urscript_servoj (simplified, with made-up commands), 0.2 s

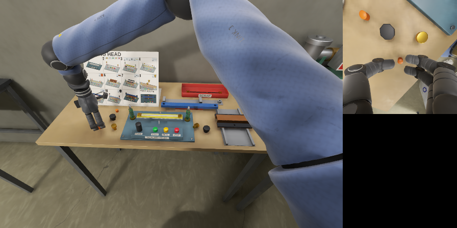R joints 112 -12 -113 86 -63 24 -13, 663 317 34, -1 -1 -100, -92 -38 1, 22, tips 0 -23 158, 15 21 160, -15 21 160. Torso joints 603. Base. Head -4 43. Camera 140 -5 573, 72 -5 -69, -7 -100 0
servoj([1.9582, -0.2155, -1.9775, 1.5067, -1.1060, 0.4102, -0.2262])
rq_move(218)
set_thumb([0.000, -0.023, 0.158])
set_index([0.015, 0.021, 0.160])
set_middle([-0.015, 0.021, 0.160])
set_torso([0.603])
set_base([0.000, 0.000, 0.0000])
set_head([-0.0704, 0.7576])

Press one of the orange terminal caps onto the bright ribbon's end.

servoj([1.9527, -0.2153, -1.9826, 1.5124, -1.0983, 0.3957, -0.2343])
set_thumb([0.000, -0.023, 0.159])
set_base([0.000, 0.000, 0.0001])
